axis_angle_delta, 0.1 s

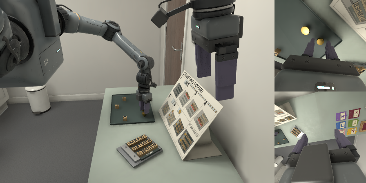R 512 -358 532, 15 -1 -99, -1 -100 1, 94. L 436 323 48, 0 0 -100, 51 -86 0, 38. Base. Camera 348 -714 697, 4 89 -45, 100 -6 -2

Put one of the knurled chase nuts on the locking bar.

right position: 0.0 0.0 0.0
left position: 0.0 0.0 -0.8; rotation: -0.09 0.59 -0.80 0.1
base: 0.0 0.0 0.0
